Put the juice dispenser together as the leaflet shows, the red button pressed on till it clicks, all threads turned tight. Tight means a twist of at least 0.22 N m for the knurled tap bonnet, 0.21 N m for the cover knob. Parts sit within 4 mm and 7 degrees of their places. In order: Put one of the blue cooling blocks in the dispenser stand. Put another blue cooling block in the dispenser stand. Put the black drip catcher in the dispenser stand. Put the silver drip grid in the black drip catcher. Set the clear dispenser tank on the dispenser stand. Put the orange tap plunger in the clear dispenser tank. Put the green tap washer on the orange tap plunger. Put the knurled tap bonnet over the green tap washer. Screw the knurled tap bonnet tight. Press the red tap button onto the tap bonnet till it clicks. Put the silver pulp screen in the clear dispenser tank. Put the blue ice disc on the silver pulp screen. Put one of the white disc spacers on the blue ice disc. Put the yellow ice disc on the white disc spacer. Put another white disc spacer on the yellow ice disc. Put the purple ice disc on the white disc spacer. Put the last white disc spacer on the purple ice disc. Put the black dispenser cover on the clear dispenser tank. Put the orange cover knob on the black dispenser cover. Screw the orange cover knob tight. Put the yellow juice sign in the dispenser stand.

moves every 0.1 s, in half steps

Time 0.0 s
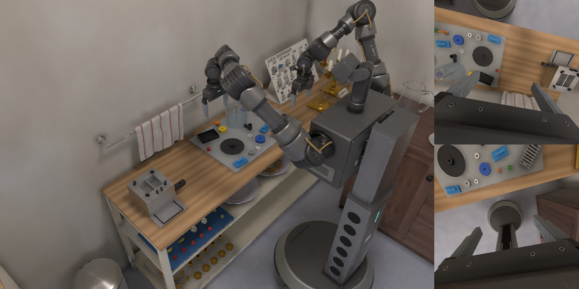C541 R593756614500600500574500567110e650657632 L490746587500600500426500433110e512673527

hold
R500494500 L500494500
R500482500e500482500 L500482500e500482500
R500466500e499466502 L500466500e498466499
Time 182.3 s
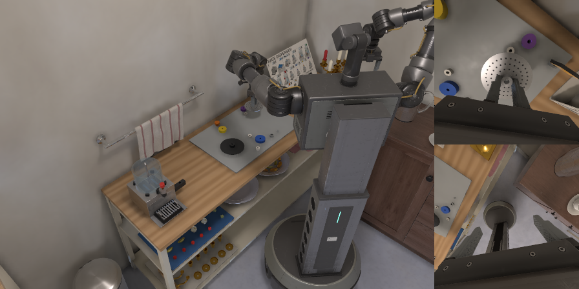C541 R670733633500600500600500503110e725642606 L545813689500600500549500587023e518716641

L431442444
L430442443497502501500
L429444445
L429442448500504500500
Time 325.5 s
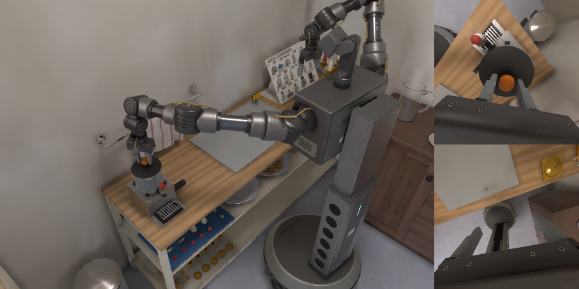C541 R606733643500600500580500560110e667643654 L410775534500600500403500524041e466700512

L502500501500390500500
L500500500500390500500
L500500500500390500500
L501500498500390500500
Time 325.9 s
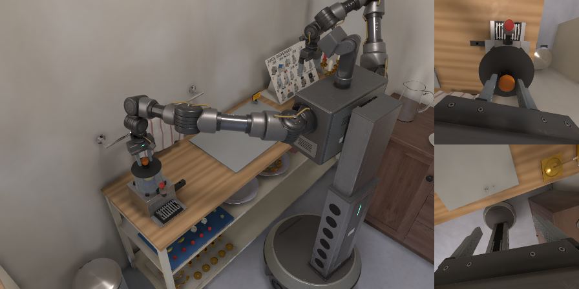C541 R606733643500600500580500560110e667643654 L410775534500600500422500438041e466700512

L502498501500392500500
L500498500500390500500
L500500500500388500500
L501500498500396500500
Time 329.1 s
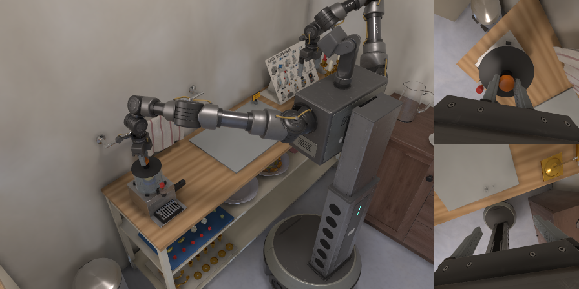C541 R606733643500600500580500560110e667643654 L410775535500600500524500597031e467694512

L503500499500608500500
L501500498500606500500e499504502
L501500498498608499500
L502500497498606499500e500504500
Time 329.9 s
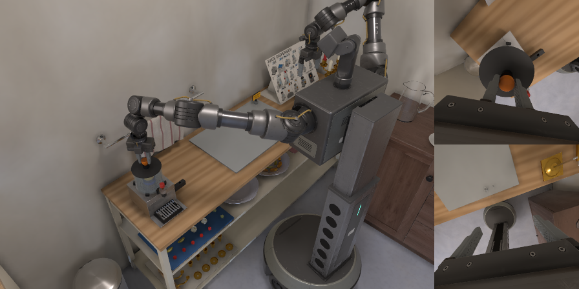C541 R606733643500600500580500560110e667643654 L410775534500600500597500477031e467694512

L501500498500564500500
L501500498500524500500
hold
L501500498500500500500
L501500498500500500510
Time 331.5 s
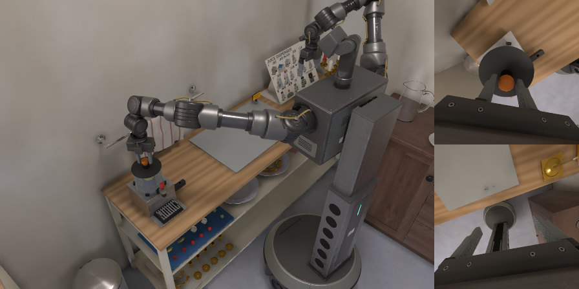C541 R606733643500600500580500560110e667643654 L410775534500600500599500488041e467695512

L500500500500390500500
L500500500500390500500
L500500500500388500500
L502500501500390500500
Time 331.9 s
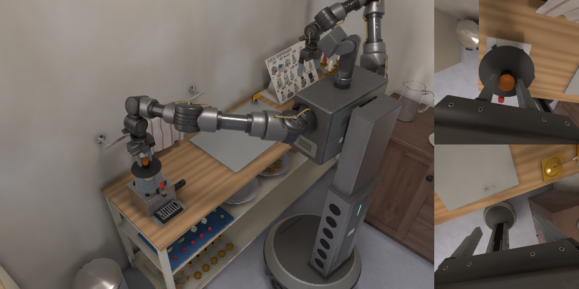C541 R606733643500600500580500560110e667643654 L410775534500600500577500564041e466698512

L500500500500390500500
L500500500500392500500
L500500500500392500500
L500498500500390500500
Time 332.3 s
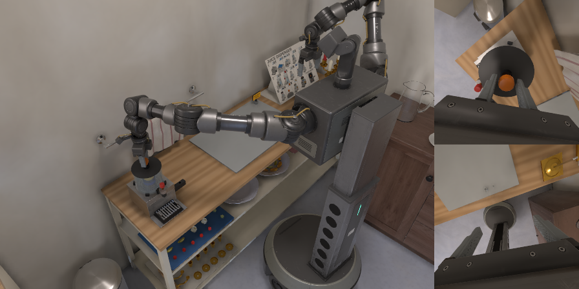C541 R606733643500600500580500560110e667643654 L410775534500600500498500600041e466700512

L500498500500390500500
L502498501500390500500
L502500501500390500500
L500500500500388500500
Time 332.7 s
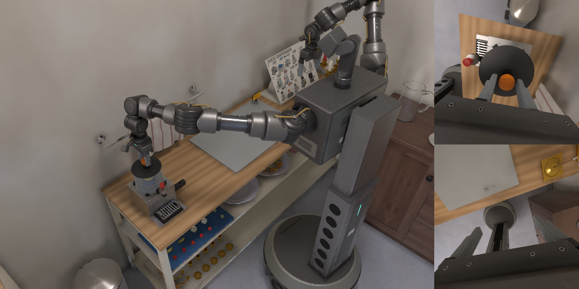C541 R606733643500600500580500560110e667643654 L410775534500600500426500568041e466700512

L500500500500390500500
L500500500500390500500
L501500498500388500500
L501500498500390500500
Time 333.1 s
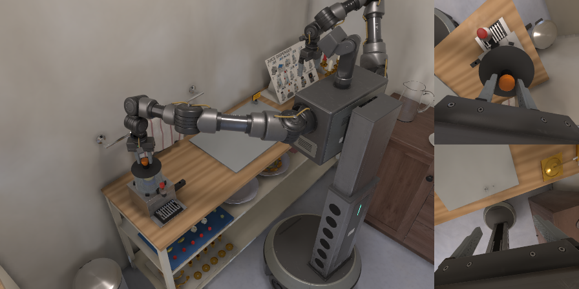C541 R606733643500600500580500560110e667643654 L410775534500600500400500494041e466700512

L500500500500390500500
L502500501500390500500
L502498501500388500500
L500498500500390500500
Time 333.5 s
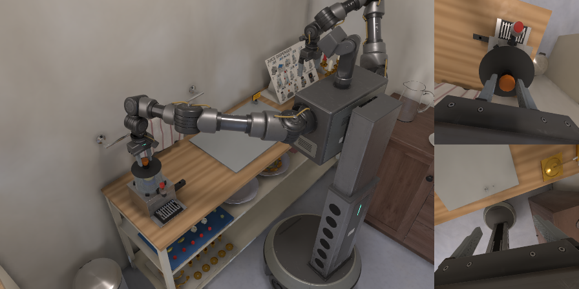C541 R606733643500600500580500560110e667643654 L410775534500600500435500424041e466700512

L500500500500390500500
L501500498500388500500
L500500500502396501500
L500500500502434501500
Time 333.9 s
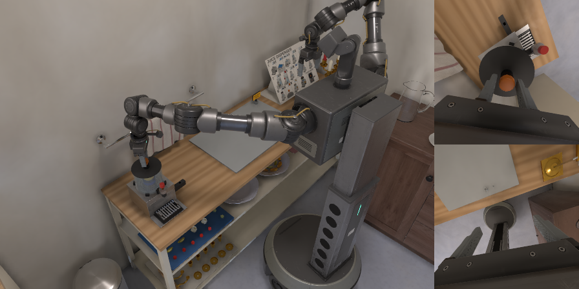C541 R606733643500600500580500560110e667643654 L410775534500600500505500400041e466700512

L501500498500476500500
hold
L501498503500500500460
hold
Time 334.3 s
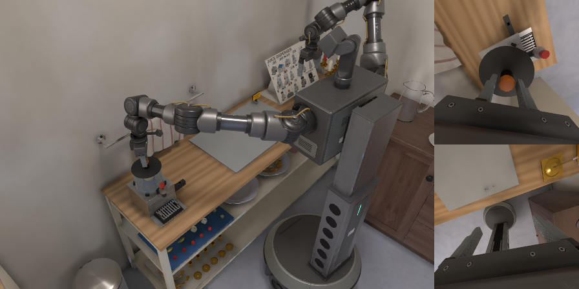C541 R606733643500600500580500560110e667643654 L410775534500600500510500400036e466700512

L500500500
hold
L501500498500502500500
L501502498500516500500
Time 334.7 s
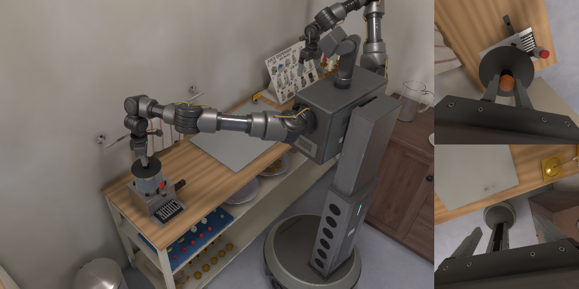C541 R606733643500600500580500560110e667643654 L410775534500600500508500400031e466700512

L500502500500534500500
L500502500500564500500e502488501
L500502500500592500500
L500502500500606500500
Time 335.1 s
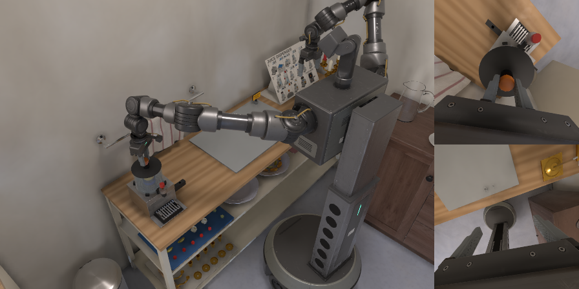C541 R606733643500600500580500560110e667643654 L410775534500600500466500406031e466698512

L500502500500608500500
L500502500498608499500
L500502500498606499500
L500502500500608500500
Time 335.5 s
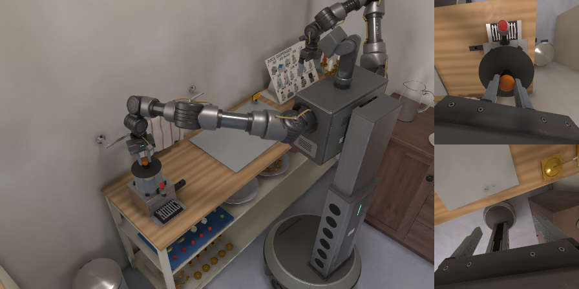C541 R606733643500600500580500560110e667643654 L410775534500600500406500466031e467696512

L502502501500606500500
L502502501500608500500e500496500
L501502498500608500500
L503502499500608500500e497506501
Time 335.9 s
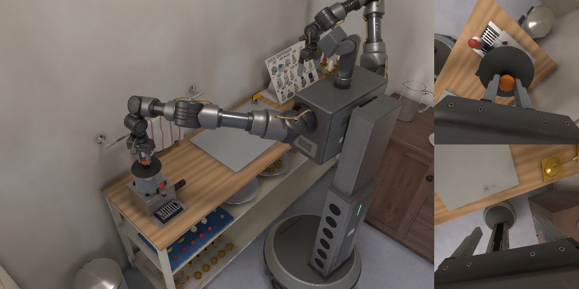C541 R606733643500600500580500560110e667643654 L410775534500600500410500543031e467694512

L503502499500608500500
L503502499500606500500e498504499
L503502499500608500500
L503502499500608500500e498502503
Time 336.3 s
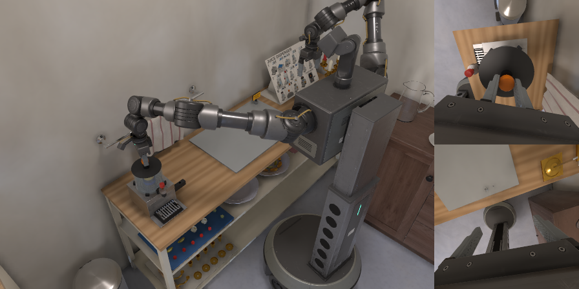C541 R606733643500600500580500560110e667643654 L410775534499600500467500594031e467694511

L503502499498606499500
L503502499498606499500e499506502
L503500499500608500500
L503500499500608500500e498504499
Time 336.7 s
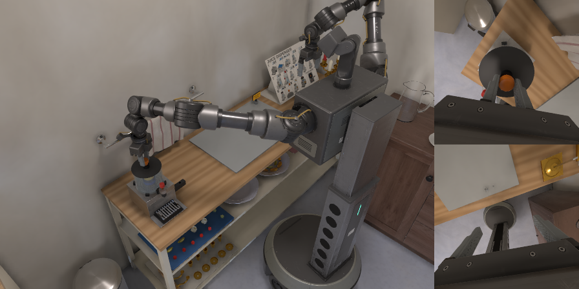C541 R606733643500600500580500560110e667643654 L410775534499600500543500590031e467694511

L503500499498608499500
L501500498498608499500e501502503
L501500498500608500500
L502500497500606500500e499502497
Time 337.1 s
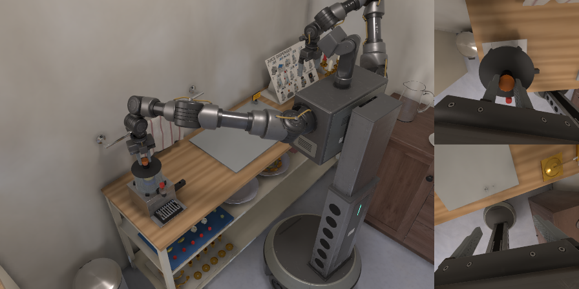C541 R606734644500600500580500560110e667643654 L410775535500600500594500533031e467694512

L502500497500608500500
L501500498500606500500
L503500499500600500500
L501500498500564500500
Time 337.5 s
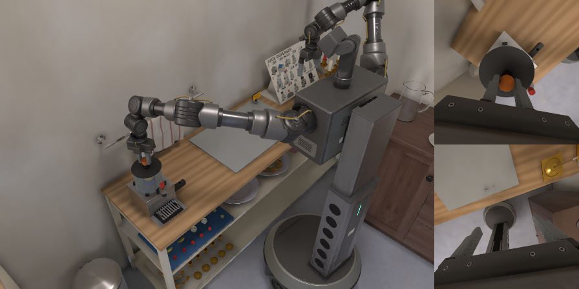C541 R606733643500600500580500560110e667643654 L410775534500600500593500463031e467693512

L501500498500526500500
hold
hold
L501500498500498500510
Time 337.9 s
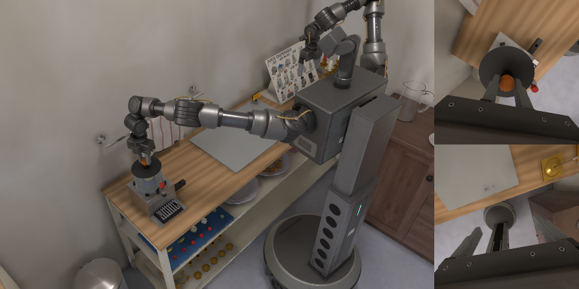C541 R606733643500600500580500560110e667643654 L410775534500600500591500458031e467693512

hold
hold
hold
L499500502500492500500
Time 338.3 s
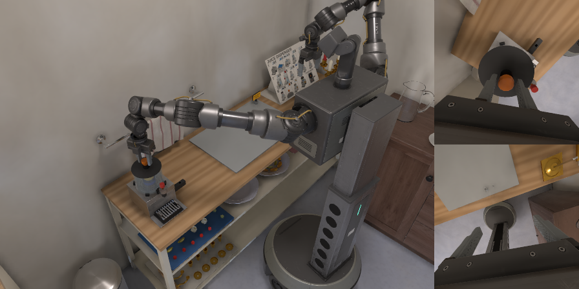C541 R606733643500600500580500560110e667643654 L410775534500600500591500459041e467693511

L499500502500456500500
L500498500500414500500
L501500498500394500500
L501500498498390499500
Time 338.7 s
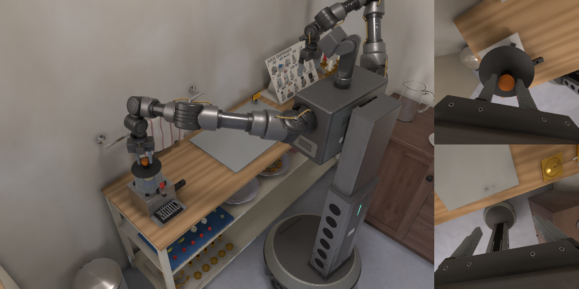C541 R606733643500600500580500560110e667643654 L410775534500600500598500519041e467696511

L500500500498392499500
L501498503500392500500
L502500501499388502500
L501500498500388500500
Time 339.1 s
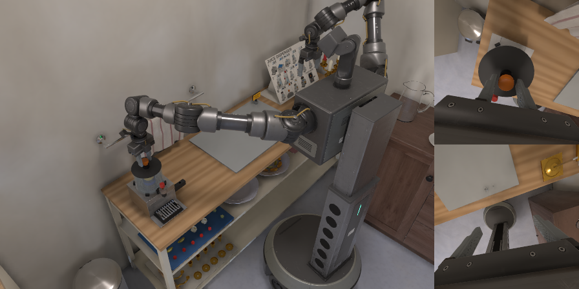C541 R606733643500600500580500560110e667643654 L410775534500600500555500584041e466699512

L501500498500390500500
L500500500500390500500
L499500502500390500500
L500498500500390500500
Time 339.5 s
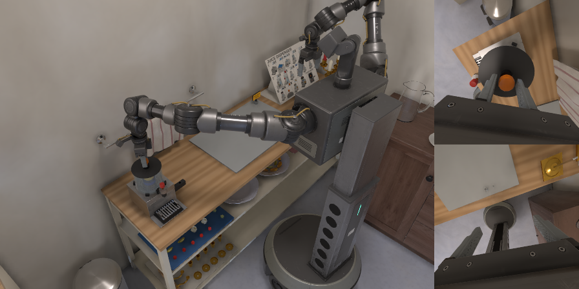C541 R606733643500600500580500560110e667643654 L410775534500600500478500598041e466700513

L500498500500390500500
L500500500500390500500
L502500501500390500500
L502500501500390500500
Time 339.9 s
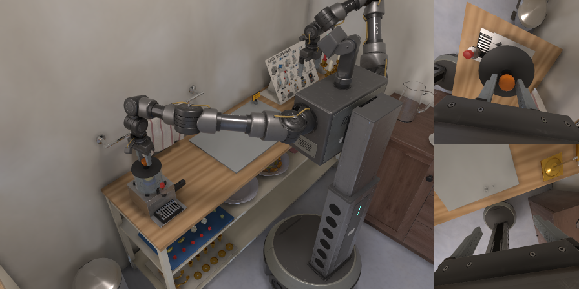C541 R606733643500600500580500560110e667643654 L410775534500600500414500551041e466700512

L500500500500390500500
L501500498500390500500
L500498500500390500500
L500498500500390500500
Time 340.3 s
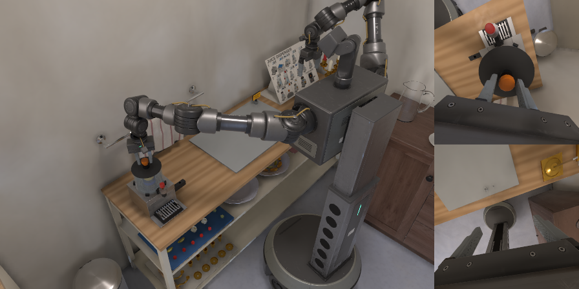C541 R606733643500600500580500560110e667643654 L410775534500600500403500474041e466700512

L500500500500390500500
L501500498500388500500
L500500500500388500500
L502500501500390500500
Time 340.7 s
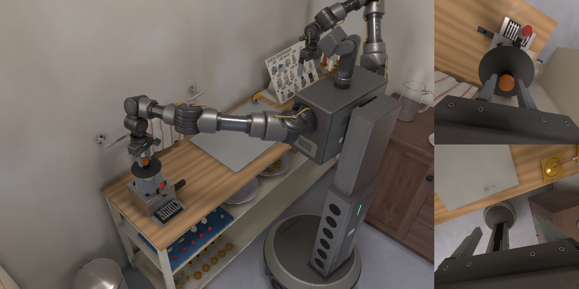C541 R606733643500600500580500560110e667643654 L410775534500600500452500412041e466700512

L502500501500390500500
L500498500500396500500
L500498500500434500500
L500500500500476500500
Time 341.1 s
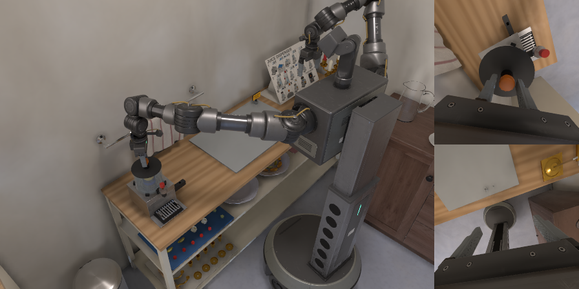C541 R606733643500600500580500560110e667643654 L410775534500600500507500400041e466700513

hold
L500500500500500500460
hold
hold
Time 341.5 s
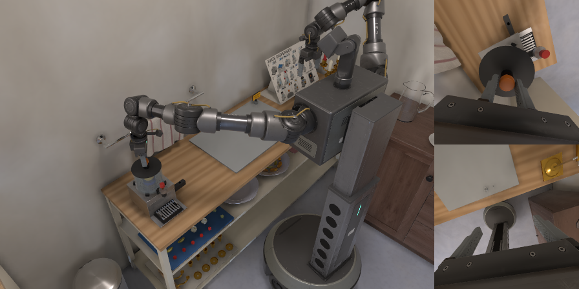C541 R606733643500600500580500560110e667643654 L410775534500600500509500400032e466700513

hold
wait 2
L502500501500502500500
L503500499500516500500
L501502498500534500500
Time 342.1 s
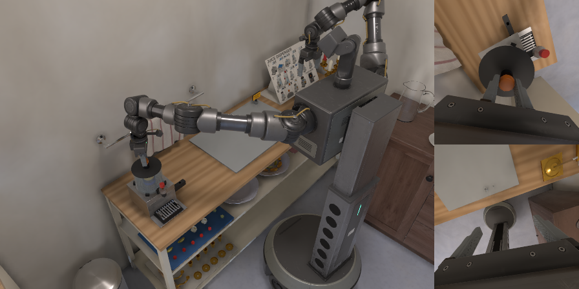C541 R606733643500600500580500560110e667643654 L410775534500600500508500400031e466700512

L501502498501564498500e503486495
L501502498501592498500
L501502498500606500500
L500502500500608500500
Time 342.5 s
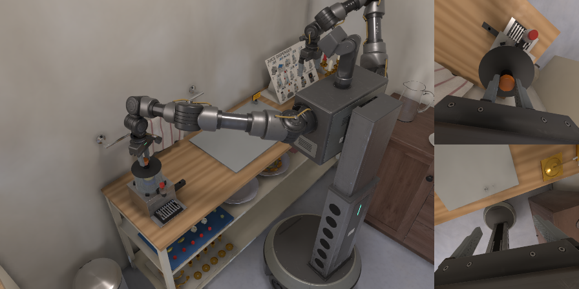C541 R606734643500600500580500560110e667643654 L410775534500600500448500415031e466697512

L501502498500606500500
L501500498500608500500
L501500498498608499500
L501500498498606499500e501500503
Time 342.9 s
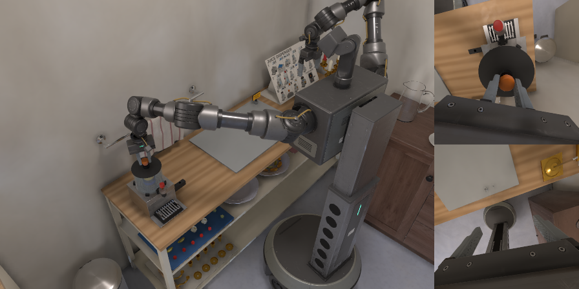C541 R606734643500600500580500560110e667643654 L410775534500600500406500466031e467695512

L503500499500608500500
L503500499500608500500
L501500498500608500500e499504502
L501500498500608500500
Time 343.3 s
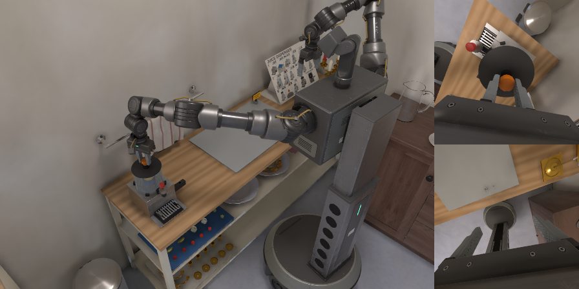C541 R606734643500600500580500560110e667643654 L410775534500600500414500552031e467695511

L503500499498606499500e499502504
L502500501500608500500
L503500499500608500500e499500502
L503500499500608500500
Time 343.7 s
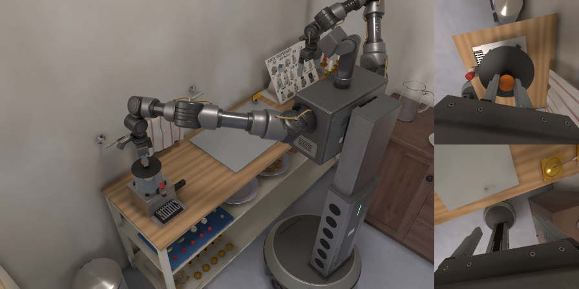C541 R606733643500600500580500560110e667643654 L410775534500600500466500594031e467695512

L501500498500608500500e498504503
L503500499500608500500
L503500499500608500500e499502502
L503500499500608500500
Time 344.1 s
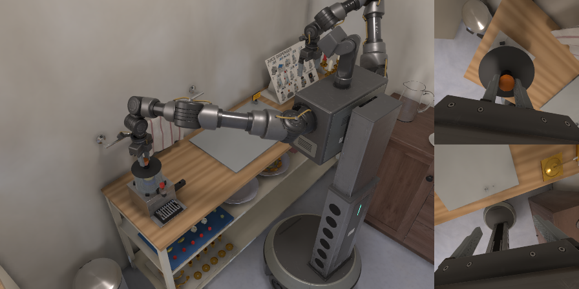C541 R606734643500600500580500560110e667643654 L410775534500600500551500586031e467695511

L503500499500606500500e499502502
L503500499500608500500
L501500498500608500500e498504503
L503500499500608500500
